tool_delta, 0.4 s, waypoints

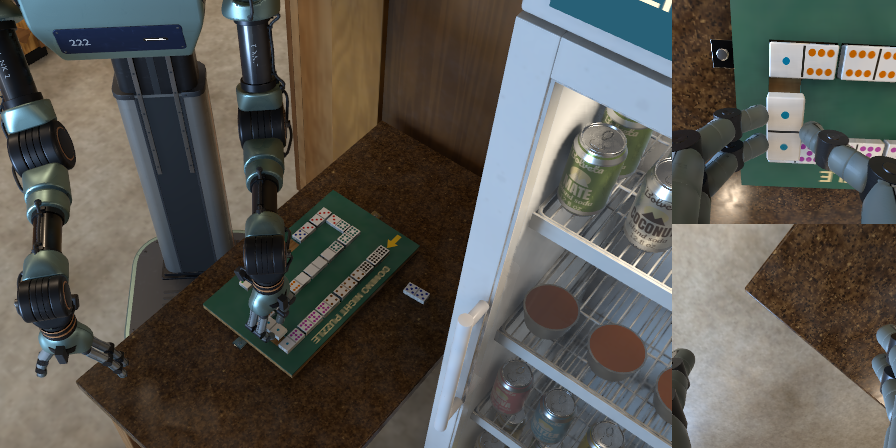R -472 1288 693, 0 100 0, 100 0 7, 126, tips 0 -75 146, 12 74 147, -12 74 147. L -129 1341 819, 0 100 0, 65 0 76, 21, tips 0 20 145, 12 -19 147, -12 -18 146. Base. Camera 1398, 0 78 63, 100 0 0

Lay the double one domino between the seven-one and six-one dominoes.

R500500500500500500500i500500500m500500500 L505499523500500501486t500499500i500500500m500500500 B500500499
